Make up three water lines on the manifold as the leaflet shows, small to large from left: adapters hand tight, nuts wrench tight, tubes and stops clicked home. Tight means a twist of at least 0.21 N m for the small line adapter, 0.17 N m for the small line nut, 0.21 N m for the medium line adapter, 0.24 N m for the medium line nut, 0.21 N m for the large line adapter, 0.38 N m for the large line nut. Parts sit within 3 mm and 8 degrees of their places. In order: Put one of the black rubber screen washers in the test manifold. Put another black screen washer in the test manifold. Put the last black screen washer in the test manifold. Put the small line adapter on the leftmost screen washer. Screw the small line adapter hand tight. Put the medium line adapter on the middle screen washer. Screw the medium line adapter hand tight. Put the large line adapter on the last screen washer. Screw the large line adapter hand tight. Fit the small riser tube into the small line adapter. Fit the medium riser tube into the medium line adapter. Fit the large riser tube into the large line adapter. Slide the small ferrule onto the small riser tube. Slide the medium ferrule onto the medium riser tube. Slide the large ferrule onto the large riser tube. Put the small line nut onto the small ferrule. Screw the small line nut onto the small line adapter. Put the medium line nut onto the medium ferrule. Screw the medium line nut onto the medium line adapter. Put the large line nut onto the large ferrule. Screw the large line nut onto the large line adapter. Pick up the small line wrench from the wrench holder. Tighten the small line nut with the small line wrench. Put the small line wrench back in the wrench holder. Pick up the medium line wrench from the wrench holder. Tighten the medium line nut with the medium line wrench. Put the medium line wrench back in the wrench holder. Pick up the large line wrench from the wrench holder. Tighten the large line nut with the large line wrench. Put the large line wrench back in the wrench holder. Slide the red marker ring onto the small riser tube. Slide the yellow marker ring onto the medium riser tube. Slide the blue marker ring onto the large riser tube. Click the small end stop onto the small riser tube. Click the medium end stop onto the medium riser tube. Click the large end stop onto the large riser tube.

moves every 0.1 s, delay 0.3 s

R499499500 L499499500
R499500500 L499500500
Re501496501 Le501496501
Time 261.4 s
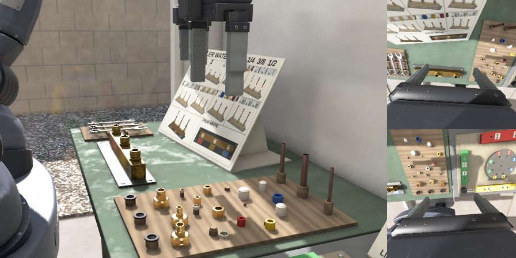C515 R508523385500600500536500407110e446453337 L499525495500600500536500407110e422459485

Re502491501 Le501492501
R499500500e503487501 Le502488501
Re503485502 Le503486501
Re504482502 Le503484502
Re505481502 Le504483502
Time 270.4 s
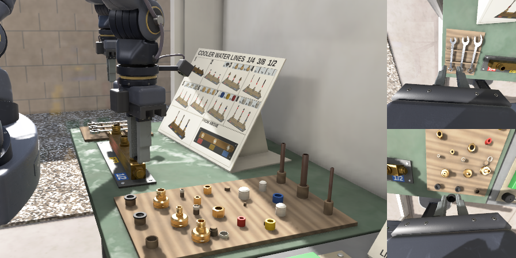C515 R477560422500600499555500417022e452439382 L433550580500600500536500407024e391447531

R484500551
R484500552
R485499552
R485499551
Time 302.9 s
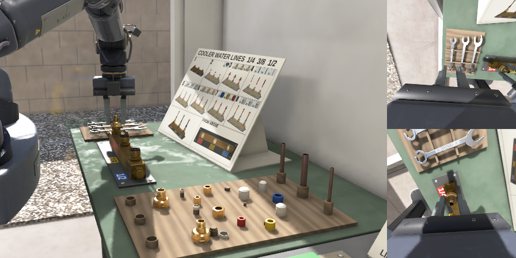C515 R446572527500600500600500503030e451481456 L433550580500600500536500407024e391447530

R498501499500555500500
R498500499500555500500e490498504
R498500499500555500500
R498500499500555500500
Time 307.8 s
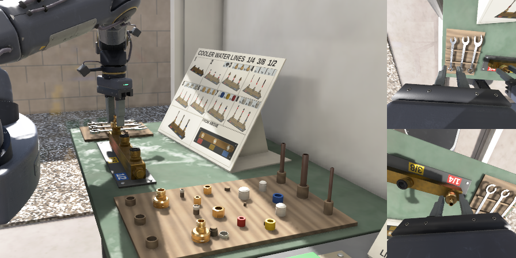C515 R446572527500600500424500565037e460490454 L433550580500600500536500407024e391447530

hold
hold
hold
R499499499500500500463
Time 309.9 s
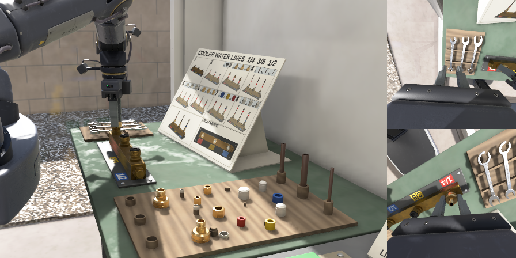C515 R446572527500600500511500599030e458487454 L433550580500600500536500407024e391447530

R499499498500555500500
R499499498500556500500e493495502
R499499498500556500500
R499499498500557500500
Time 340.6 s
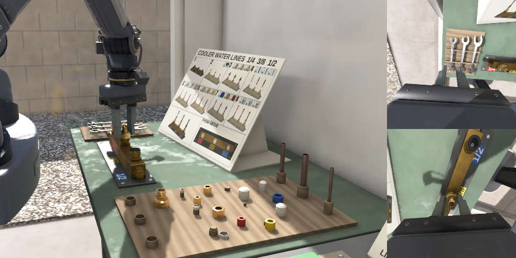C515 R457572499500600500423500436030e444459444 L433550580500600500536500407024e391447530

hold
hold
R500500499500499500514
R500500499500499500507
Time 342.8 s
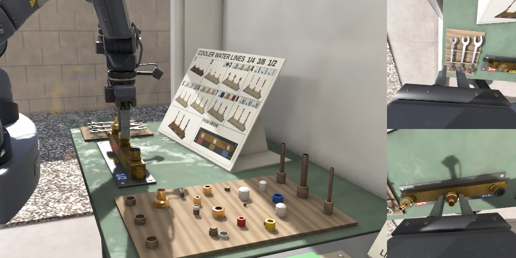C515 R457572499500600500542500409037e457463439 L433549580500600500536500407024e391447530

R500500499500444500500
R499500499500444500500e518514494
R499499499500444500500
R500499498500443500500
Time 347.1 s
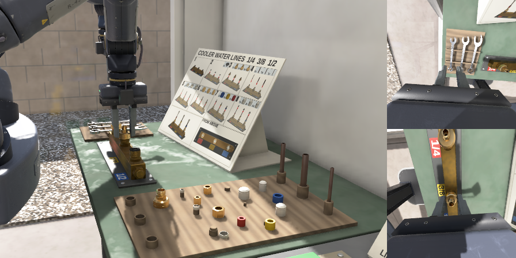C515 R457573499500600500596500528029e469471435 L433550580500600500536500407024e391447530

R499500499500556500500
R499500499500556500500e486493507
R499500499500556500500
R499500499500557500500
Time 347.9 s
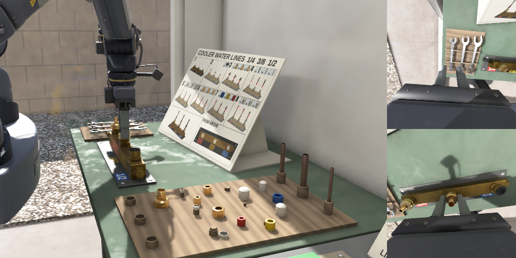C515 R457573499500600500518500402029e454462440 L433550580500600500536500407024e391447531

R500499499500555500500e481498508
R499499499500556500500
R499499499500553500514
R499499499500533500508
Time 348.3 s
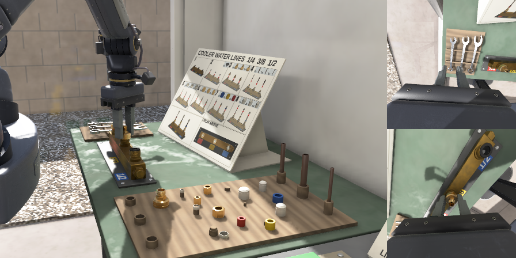C515 R457573499500600500439500421029e446460444 L433550580500600500536500407024e391447530

hold
R500499498
R500499498500496500500
R500499499500477500500
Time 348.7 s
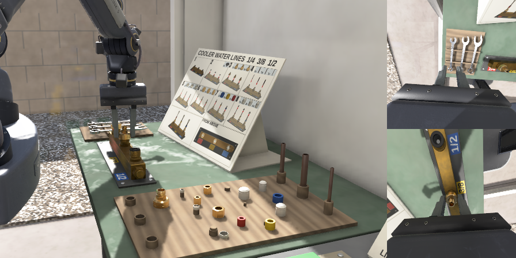C515 R456573500500600501402500478036e438459446 L433550580500600500536500407024e391447530

R499499499500456500500e519503494
R500499499500447500500
R500500499500445500500
R499500499500444500500
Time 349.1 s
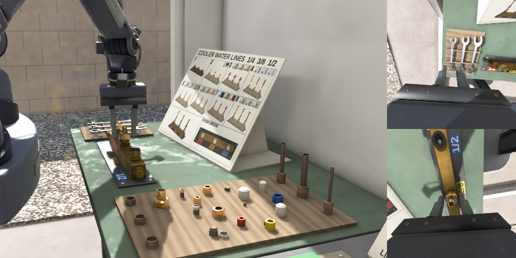C515 R457573499500600500406500466037e439459446 L433550580500600500536500407024e391447530

R499500498500444500500
R500499498500444500500e523507492
R500499499500444500500
R500499499500445500500
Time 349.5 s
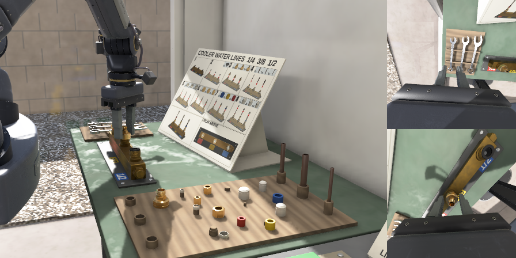C515 R457573500500600500460500408037e448460443 L433550580500600500536500407024e391447530

R499500499500445500500
R499500499500444500500
R499499499500444500500
R499499499500443500500e519513492
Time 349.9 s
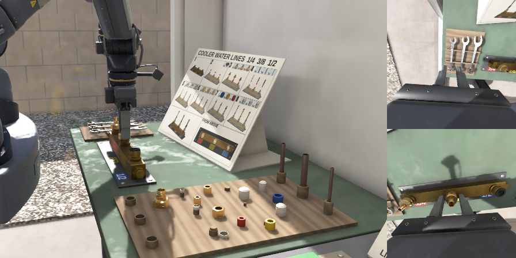C515 R457573499500600500541500409037e457463440 L433550580500600500536500407024e391447530

R499500498500444500500
R500500498500445500500
R500499499500444500500
R499499499500444500500
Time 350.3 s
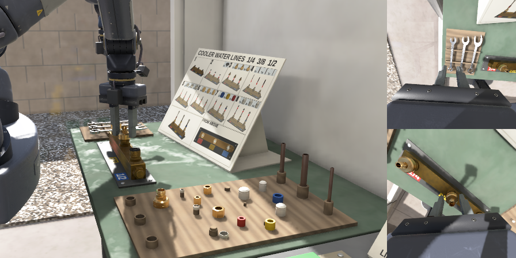C515 R456573500500600500595500470037e464468437 L432550580500600499536500407024e391447530

R499499499500443500500
R499499499500444500500
R500500499500444500500e514516495
R500500499500445500500
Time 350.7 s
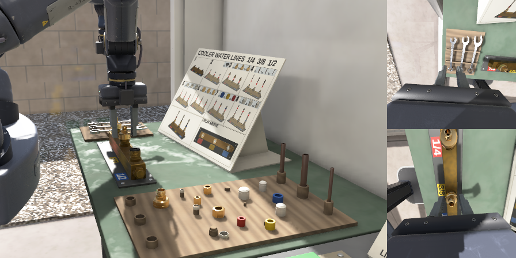C515 R457573499500600500587500550037e470472434 L433550580500600500536500407024e391447530

R500499499500445500500
R499499499500445500500
R499500499500444500500
R499500499500443500500e510515497
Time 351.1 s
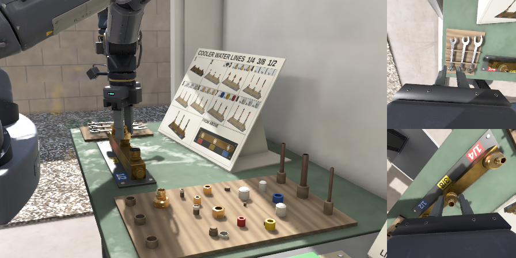C515 R457573499500600500521500598037e476478432 L433550580500600500536500407024e391447530

R500499499500448500500
R500499499500467500500
R499500499500488500500
hold
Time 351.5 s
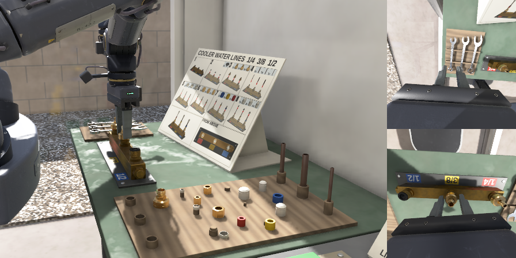C515 R456573499500600500443500582037e479483431 L433549580500600500536500407024e391447530

R500499499501500500500
hold
hold
hold
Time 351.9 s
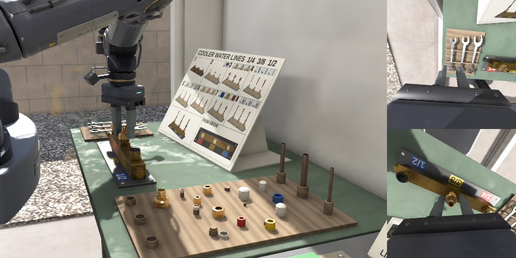C515 R457573499500600500421500562037e480485431 L433550580500600500536500407024e391447530

hold
R499499499500500500463
hold
hold
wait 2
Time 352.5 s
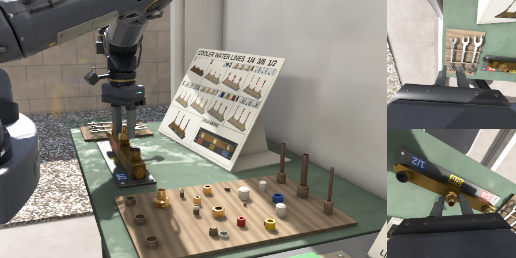C515 R457573499500600500421500562037e480485430 L433550580500600500536500407024e391447530

hold
R499500499500512500500
R499500498500534500500
R498500498500551500500
R498500498500555500500e493491503
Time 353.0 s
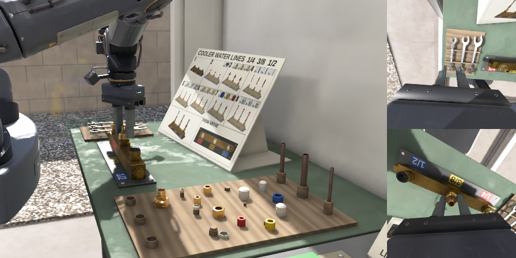C515 R457573499500600500422500563029e480485430 L433550580500600500536500407024e391447530

R498500498500556500500
R498500498500556501500
R498500499500555501500
R498500499500557500500e491490505
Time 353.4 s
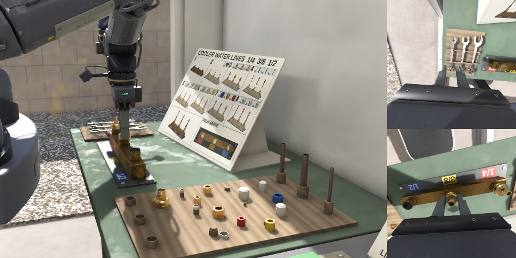C515 R457573499501600500484500599029e478481431 L433550580500600499536500407024e391447530

R498500499500557500500
R498500499500555500500
R498500499500555500500
R498500499500556501500
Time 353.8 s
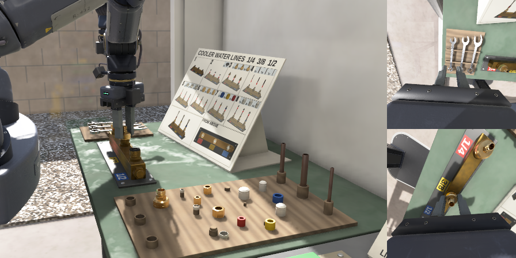C515 R457573499501600500563500578029e474476433 L433549580500600500536500407024e391447530

R498500499500556501500
R498500499500557500500e487491505
R498500499500557500500
R499500499500556500500
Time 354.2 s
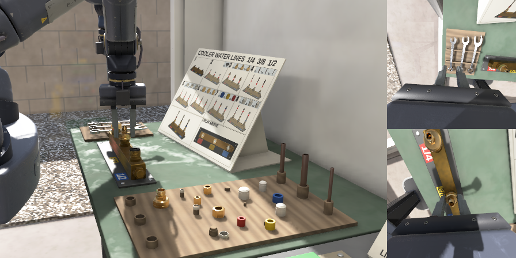C515 R457573499500600500600500507029e468470435 L433550580500600500536500407024e391447530

R499500499500557500500
R499500499500557500500
R499500499500555500500
R499500499500557500500
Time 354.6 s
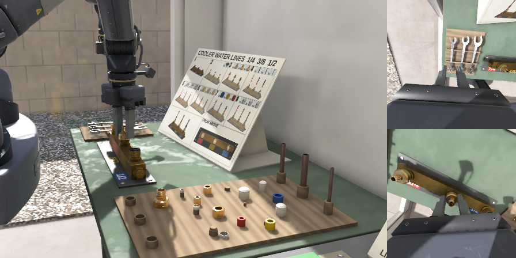C515 R457573499500600500572500431029e462466438 L433550580500600500536500407024e391447530

R499500499500556500500
R499500498500556499500e482494507
R499500498500555499500
R499500498500556500500
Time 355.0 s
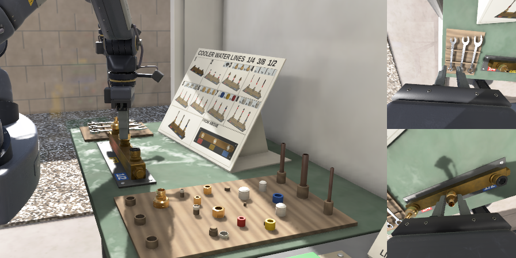C515 R457573499499600500497500400029e454462441 L433550580500600500536500407024e391447530

R499500498500555500500
R499500498500556500500
R499500499500543500514
R499500499500522500508
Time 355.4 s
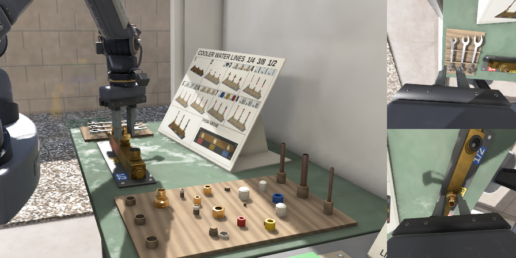C515 R457573499500600500424500435029e446460444 L433550580500600500536500407024e391447530

hold
hold
hold
hold
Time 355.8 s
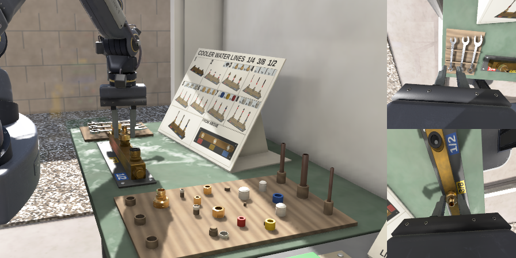C515 R457573499500600500402500479033e439459446 L433550580500600500536500407024e391447530

R500499498500488500500
R499499498500466500500
R499499499500449500500e521503492
R500499499500444500500
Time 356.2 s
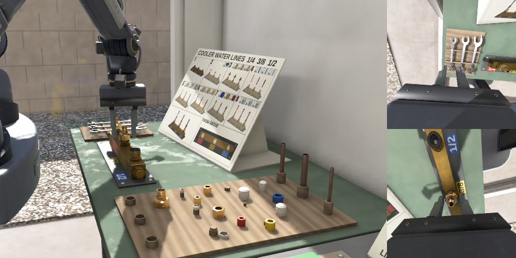C515 R456573499500600500403500477037e438459447 L433550580500600500536500407024e391447530

R500499499500444500500
R499499499500444500500
R499499499501445500500
R500499499501445500500e523508492
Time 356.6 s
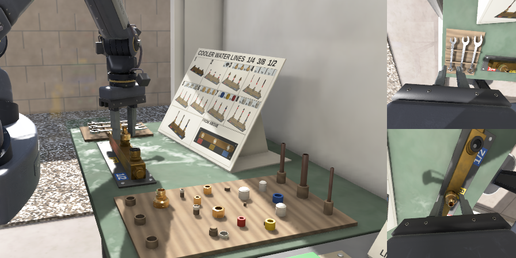C515 R457573499500600500443500418037e446460444 L433550580500600500536500407024e391447530

R500499499500445500500
R499500499500445500500
R499500499500444500500
R499499498500443500500
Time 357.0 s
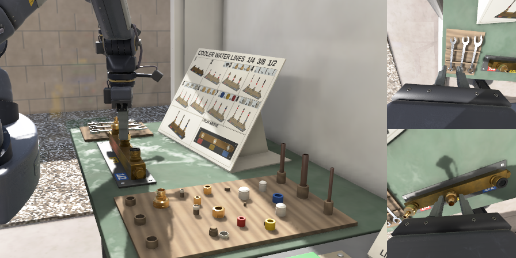C515 R457573499500600500522500402037e454462440 L433549580500600500536500407024e391447530

R500499499500444500500
R499500499500445500500e518514494
R499500499500444500500
R500499499500445500500
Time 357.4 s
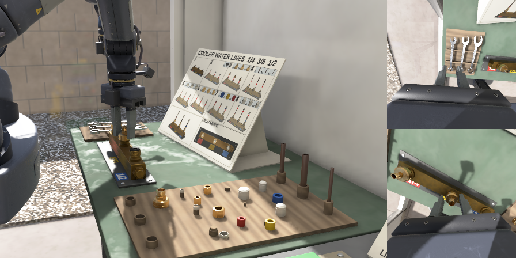C515 R456573499500600500587500451037e462466437 L433550580500600500536500407024e391447530

R499499499500444500500
R499500499500444500500
R500500498500445500500
R500499499500445500500e513514495
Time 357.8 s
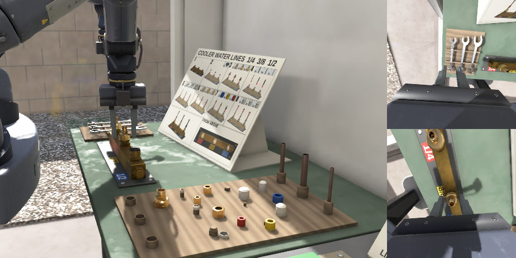C515 R456573499500600500595500531037e469471435 L433550580500600500536500407024e391447530

R499499499501445500500
R499499499501445500500
R499500499500445500500
R500500499500444500500e509515497
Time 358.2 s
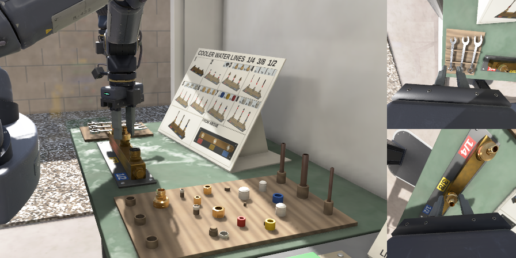C515 R456573499500600500541500591037e474477433 L433549580500600500536500407024e391447530

R499499499500443500500
R500499498500444500500
R499499499501455500500
R499500499501478500500
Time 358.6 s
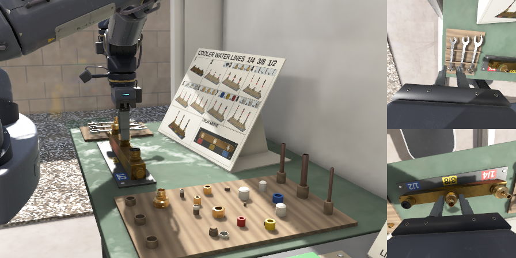C515 R456573499500600500461500592037e478482431 L432550580500600499536500407024e391447530

hold
hold
hold
hold
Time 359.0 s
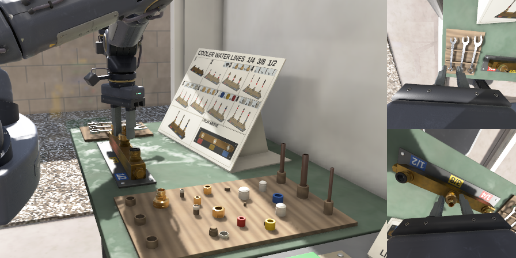C515 R456573499500600500421500561037e480485430 L433550580500600500536500407024e391447530

hold
R500499498
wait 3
R499499499500500500463
hold
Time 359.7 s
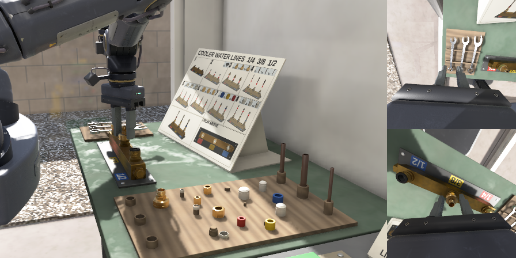C515 R456573499500600500421500562037e480485430 L433550580500600500536500407024e391447530

hold
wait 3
R500500499500512500500e500501501
R500500499500534500500
R500501499500550500500
